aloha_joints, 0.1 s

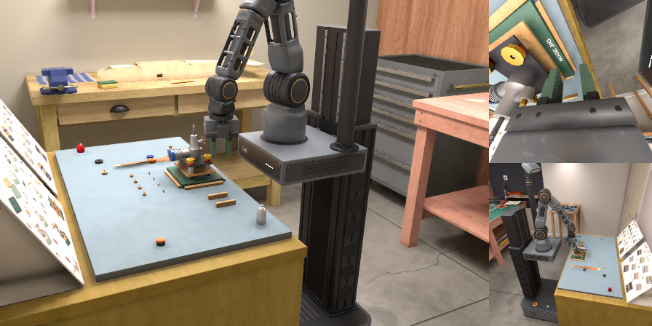R joints -15 6 145 0 29 -59, 317 67 97, 0 0 -100, -96 27 0, 31. Torso joints 532. Base. Camera 852 1285 550, -42 -84 -34, -90 44 2
[-0.257, 0.112, 2.526, -0.004, 0.503, -1.038, 0.33, 0.532, 0.000, 0.000, 0.000]

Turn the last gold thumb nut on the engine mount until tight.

[-0.253, 0.128, 2.505, -0.005, 0.509, -1.041, 0.33, 0.532, 0.000, 0.000, 0.000]
